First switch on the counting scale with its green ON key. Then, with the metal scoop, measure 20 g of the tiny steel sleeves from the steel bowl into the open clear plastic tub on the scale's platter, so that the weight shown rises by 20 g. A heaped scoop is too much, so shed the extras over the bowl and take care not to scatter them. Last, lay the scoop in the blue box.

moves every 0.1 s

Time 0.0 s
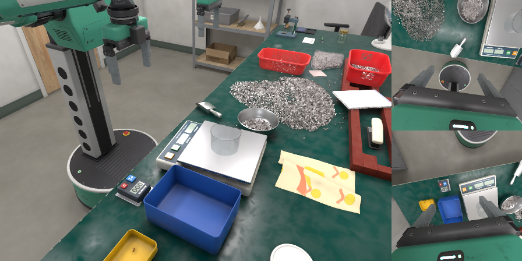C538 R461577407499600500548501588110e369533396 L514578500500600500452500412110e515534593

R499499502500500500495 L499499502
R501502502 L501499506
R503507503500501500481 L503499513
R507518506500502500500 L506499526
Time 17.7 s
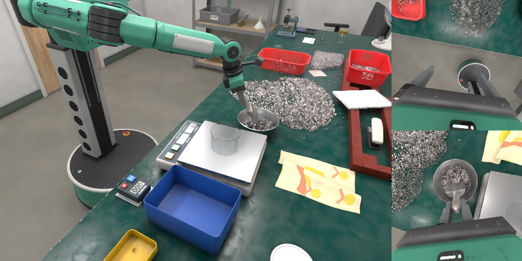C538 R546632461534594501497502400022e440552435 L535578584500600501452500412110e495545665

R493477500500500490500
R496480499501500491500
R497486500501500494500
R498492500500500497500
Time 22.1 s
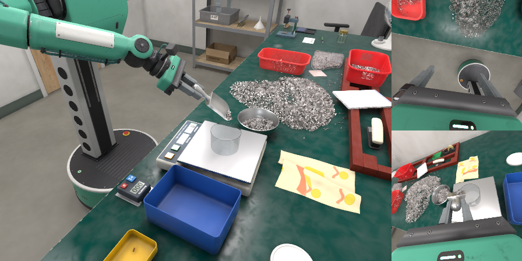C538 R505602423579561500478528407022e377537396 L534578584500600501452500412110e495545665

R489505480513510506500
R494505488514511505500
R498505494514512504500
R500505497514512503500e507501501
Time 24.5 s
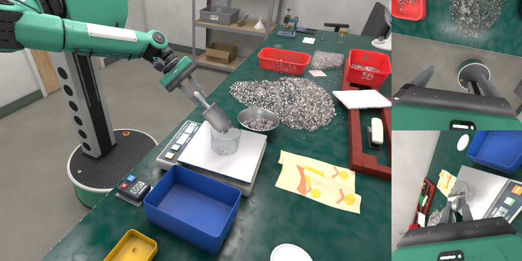C538 R506607424567565463426561472022e395543401 L534578584500600501452500412110e495544665

R509501515500522500500
R507501511500517500500e536501518
R504501506501512499500
R501498501508514492500
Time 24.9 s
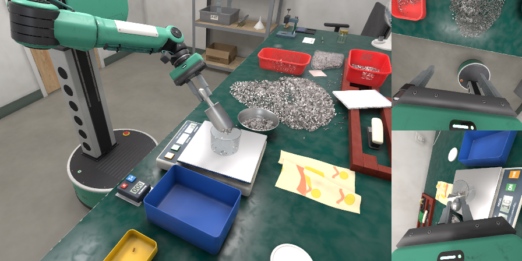C538 R510608430553565445421561495021e409544407 L535578584500600501452500412110e495544665

R499498499512516488500
R498499499501501499500
R498500501489486510500
R499498501499499500500e501496501
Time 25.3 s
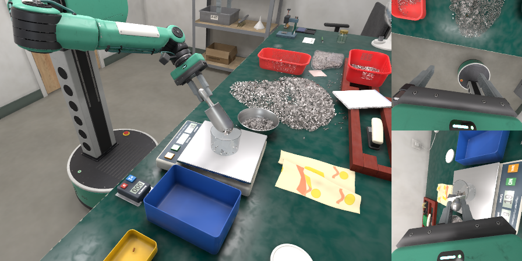C538 R510608430552565445423564503021e409546407 L534578584500600501452500412110e495544665

R498497499513517487500
R499498499505506496500
R499501500488485512500
R499500501486483513500
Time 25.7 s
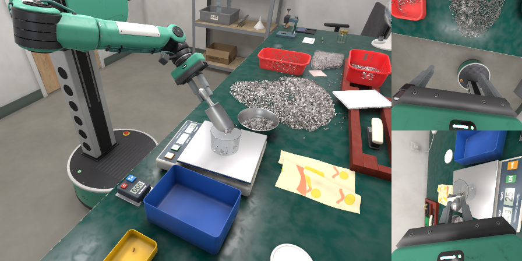C538 R510608430551566445425565508021e410546408 L535578584500600501452500412110e495545665

R498499501493492505500
hold
hold
hold
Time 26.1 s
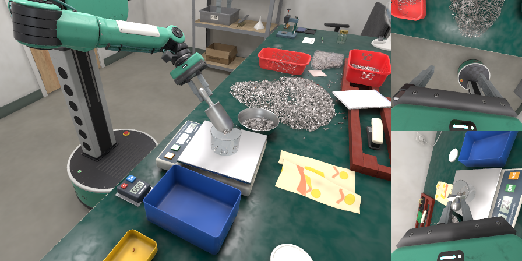C538 R510608430553564444420559492021e410545408 L535578584500600501452500412110e495545665

hold
hold
R497493501496498501500
R497487504491496502500e505489504
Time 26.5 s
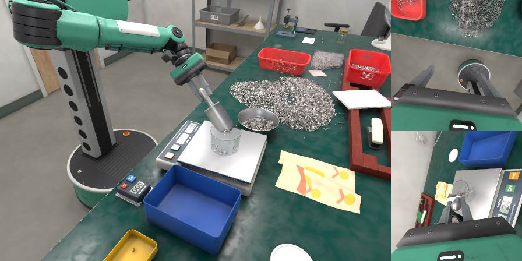C538 R510608430552564444419559492021e410544408 L535578584500600501452500412110e495545665

R499482511484491504500e513484510
R504481519478486507500e519481515
R513487529476482510500e528483522
R523494537477480512500e535486529
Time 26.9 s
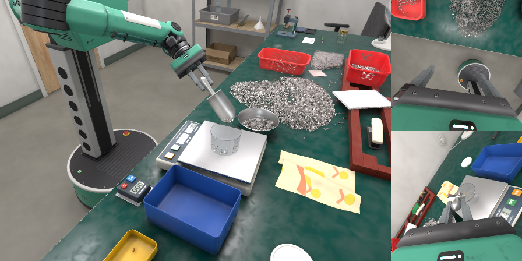C538 R511602436557553438419547465021e417536414 L534578584500600501452500412110e495544665

R530500542480480514500e538488534
R532504543483480515500e537490537
R533510541486481515500
R533517538488482516500
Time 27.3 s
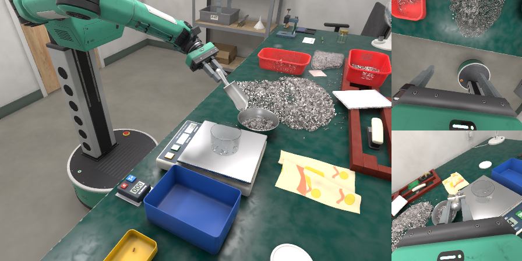C538 R524603453564549441427516433021e432532428 L535578584500600501452500412110e495544665

R532524535490484516500
R531529532491484516500e529512536
R530533529490482517500
R527532526487480518500
